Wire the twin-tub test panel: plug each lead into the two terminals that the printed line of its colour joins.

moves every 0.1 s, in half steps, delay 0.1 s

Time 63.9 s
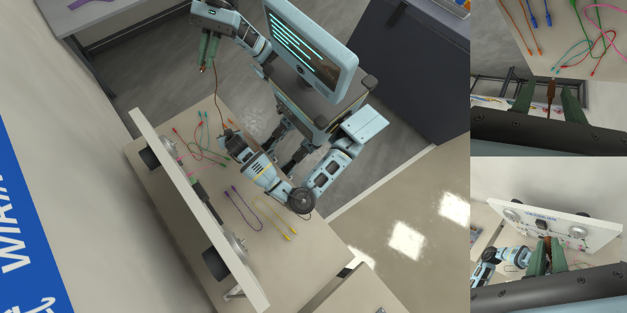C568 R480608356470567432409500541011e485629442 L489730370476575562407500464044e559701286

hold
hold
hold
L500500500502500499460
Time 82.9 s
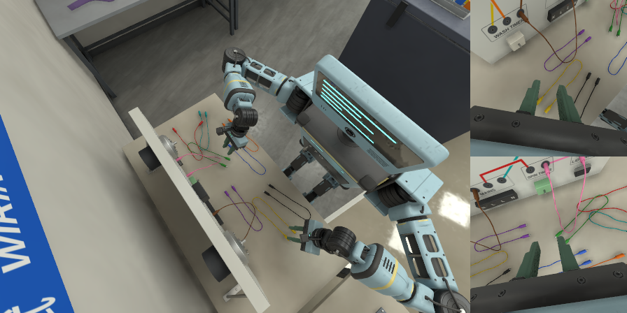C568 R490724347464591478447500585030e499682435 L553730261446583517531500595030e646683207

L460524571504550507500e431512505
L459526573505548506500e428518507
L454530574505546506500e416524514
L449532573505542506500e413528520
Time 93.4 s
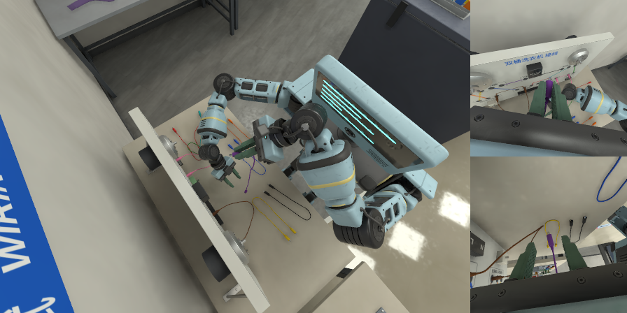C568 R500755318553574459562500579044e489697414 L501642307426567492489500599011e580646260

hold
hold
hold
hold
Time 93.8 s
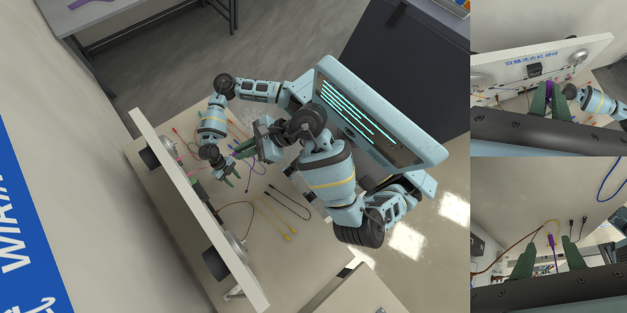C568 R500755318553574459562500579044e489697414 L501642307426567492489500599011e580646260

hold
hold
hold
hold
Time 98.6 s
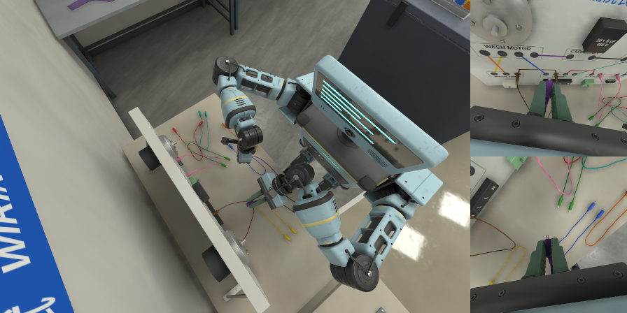C568 R503726337479598498490500600011e490672411 L513697281432567470459500591011e586676232

R457482457492466538500 L491542479500486500500
R458482449489466537500e498490488 L489542478500486500500
R459482440485464538500e500494487 L487540477500486500500
R464482434484466537500e495502488 L483538476500486500500
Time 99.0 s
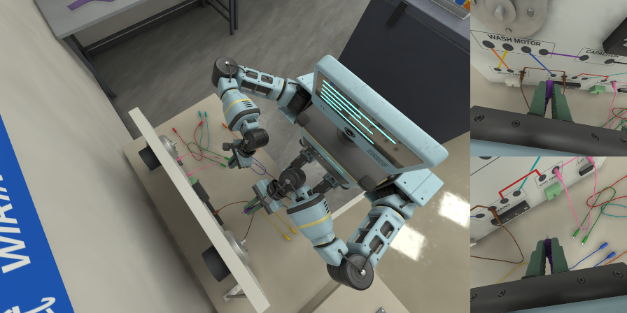C568 R494722327454587483465500594011e490670408 L511706277436567463450500586011e585681232

R464482428482466535500e494508487 L477538472500486500500
R459484422481470531500e493510485 L471538467500488500500
R455486426484476521500e495512484 L465536464500490500500
R457490445489486512500e496510485 L464522465e500508500
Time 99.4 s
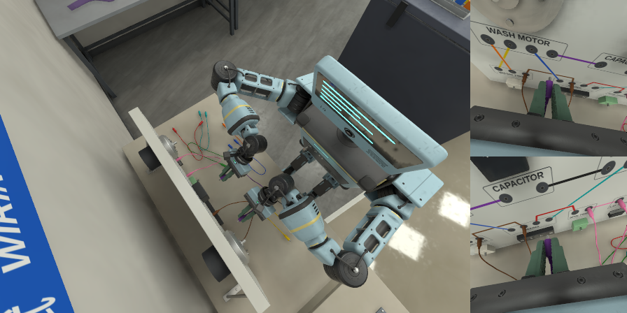C568 R485718311441570460443499582011e489671404 L505715270440567456441500581011e584686233

R464494465 L468508474
R480498482 L481500487
hold
R500498500500500500500 L500500500
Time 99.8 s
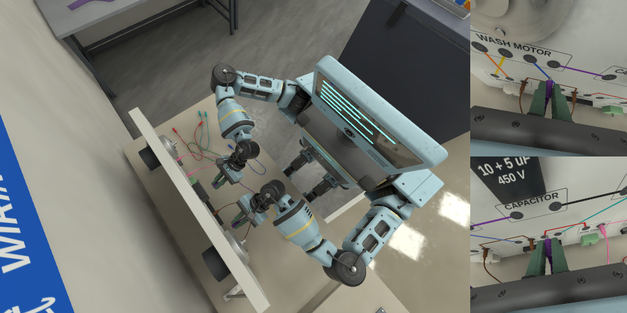C568 R479717304440567455440500580011e488672401 L499717265441567456440500580011e584687233

R500498503
hold
hold
L484500490
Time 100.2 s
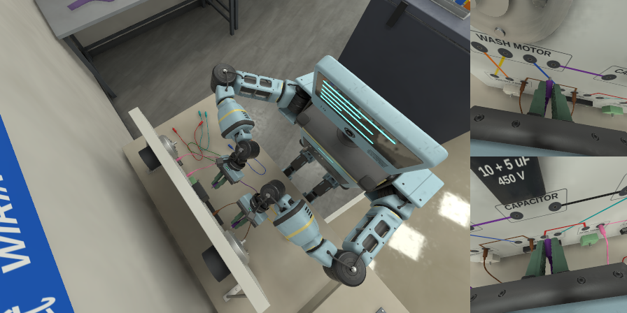C568 R479717304440567455440500580011e488672402 L499717265441567456440500580011e584687233

L470500483
L473500483
L480498488
L485498491
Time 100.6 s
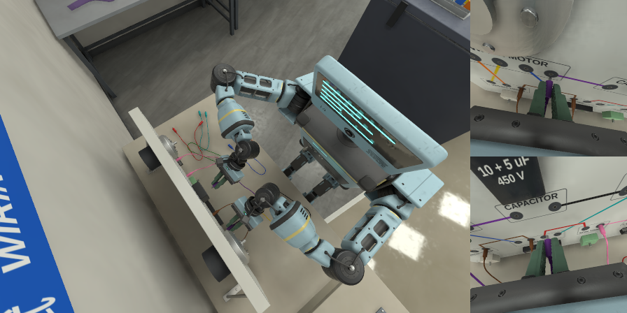C568 R478717304440567455440500580011e488672402 L494717262441567456440500580011e583688234

L487500490
L484498487
L480498485
L483498486
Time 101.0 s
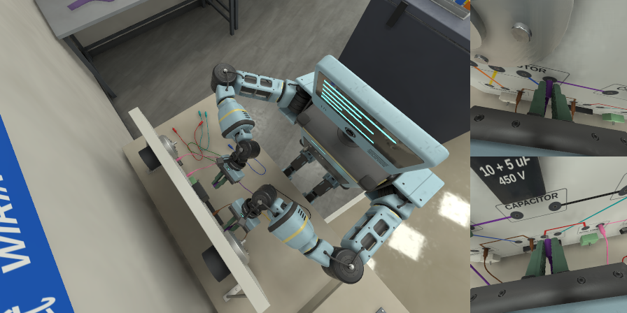C568 R479717304440567455440500580011e488672402 L492717260441568456440500580011e582688235

hold
L490498490498500504500
hold
L491498492
L496498495
L500498500e503492497
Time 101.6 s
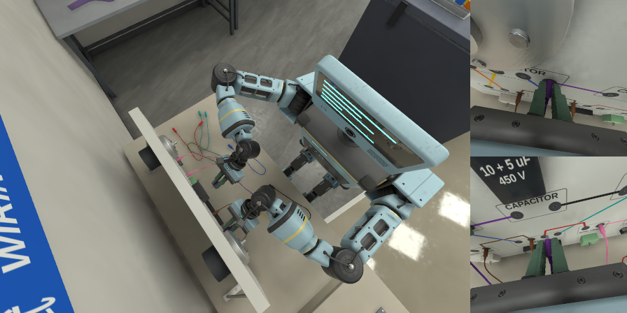C568 R479717304440567455440500580011e488672402 L492717260441568456440500580011e582688235

R499502498 L501498502
hold
hold
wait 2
L501498502500500500519
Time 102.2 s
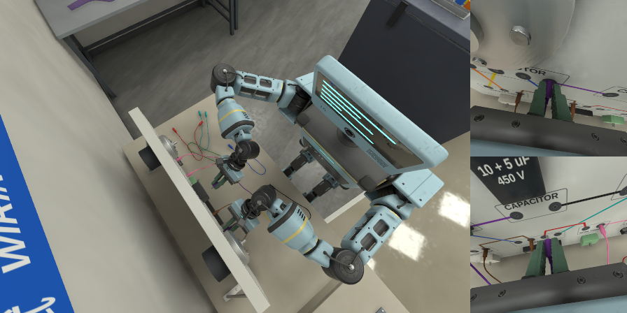C568 R479717304440567455440500580011e488672402 L492717260441567456440500580011e583687235

hold
hold
hold
L511494504
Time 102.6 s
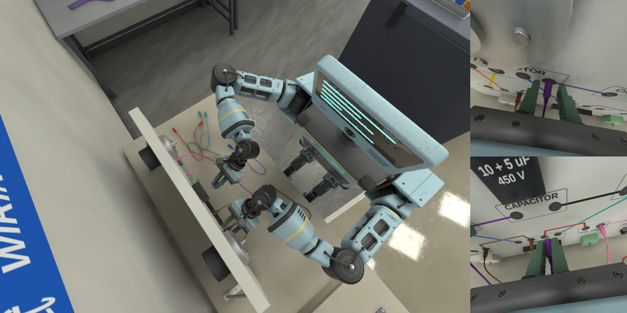C568 R479717304440567455440500580011e488672402 L492717260440567456440500580030e583687235

L531478513
R502498496 L554466515502500499500
R504498492 L577466509503498495500
R505500488 L593476496505498493500e542484463
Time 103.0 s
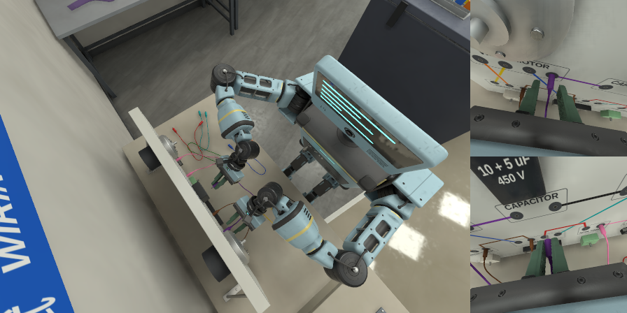C568 R479717304440567455440500580011e488672401 L498713263441567456440500580030e585685232

R504502486 L599488486508498491500e551488458
R506500485 L599498476508496488500
R506500485 L597506470508496488500e566490454
R504500483 L595512464508496488500e577480452
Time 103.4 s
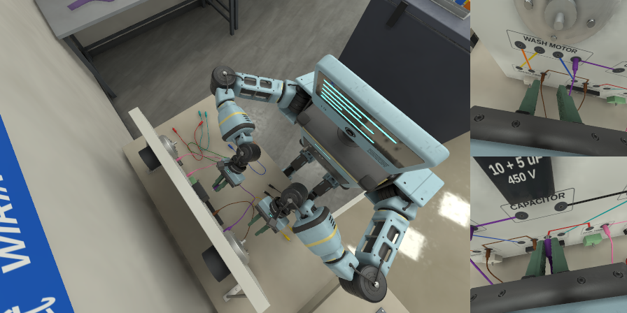C568 R480717301440567455440500580011e488672398 L519709260446573458439500579030e595683223

R504500483 L594516460508496488500e583492456
R504500483 L592520458510496487500e585508459
R504500483 L593522455510496487500e590516462
R504502483 L588524453508496488500e596514468
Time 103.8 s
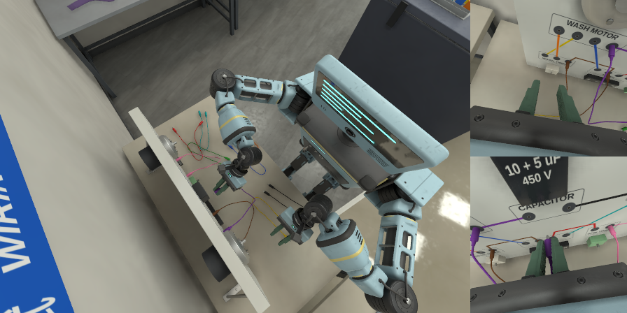C568 R481717297440567455440500580011e488671394 L540712252453580462437500578030e613682213

R504498483 L587522452510498490500
R503500482 L584526452510498490500
R502502483 L583530450508496488500
R500498482 L579526448508496488500
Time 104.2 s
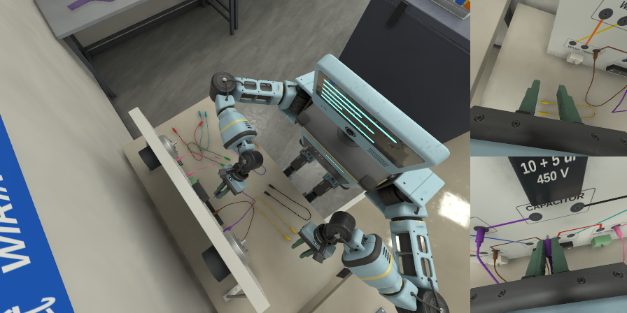C568 R481718293440567455440500580011e488671390 L559718241460586467436499576030e636685208

R499500483 L576526448510496490500
R497500484 L564522452508498491500
R497500487 L546514462
R495500491 L525506477
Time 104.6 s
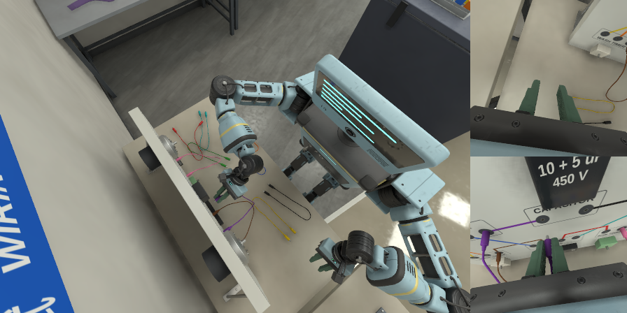C568 R481717290440567455440500580011e488671386 L576723230468590472434500575030e659688208

L509502492
hold
hold
hold
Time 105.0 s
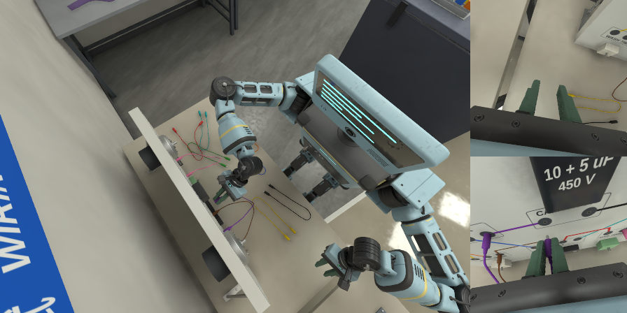C568 R481717288440567455440500580011e488671385 L579724227468591472434500575030e665689209

R487498490
R476498481
R478500482 L499500498
R483500488
